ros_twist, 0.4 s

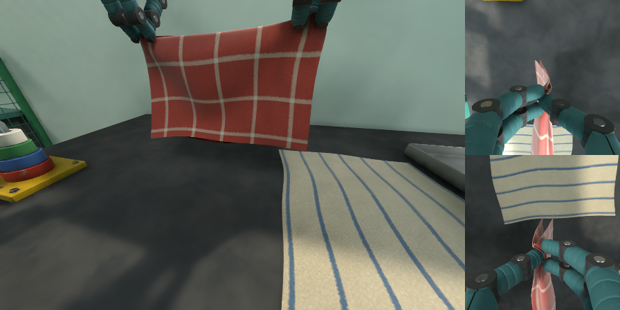R 409 -5 218, 4 -1 -100, -100 5 -4, 0, tips 0 -8 143, 12 7 145, -12 7 145. L 413 201 214, 2 0 -100, 100 -3 2, 0, tips 0 5 144, 12 -6 145, -12 -6 145. Base. Head 14 29. Camera 187 22 164, 85 22 -48, 24 -97 0

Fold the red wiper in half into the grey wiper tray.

right_twist: {linear: {x: 0.160, y: -0.190, z: -0.003}, angular: {x: -0.02, y: -0.20, z: 0.01}}
right_gripper: {position: 0.000}
right_thumb: {thumb_x: 0.000, thumb_y: 0.000, thumb_z: 0.000}
right_index: {index_x: 0.000, index_y: 0.000, index_z: 0.000}
right_middle: {middle_x: 0.000, middle_y: 0.000, middle_z: 0.000}
left_twist: {linear: {x: 0.156, y: -0.189, z: -0.005}, angular: {x: 0.00, y: -0.22, z: 0.02}}
left_gripper: {position: 0.000}
left_thumb: {thumb_x: 0.000, thumb_y: -0.003, thumb_z: -0.002}
left_index: {index_x: 0.000, index_y: 0.000, index_z: 0.000}
left_middle: {middle_x: 0.000, middle_y: 0.000, middle_z: 0.000}
cmd_vel: {linear: {x: 0.000, y: 0.000}, angular: {z: 0.000}}
head: {pan: 0.00, tilt: 0.00}
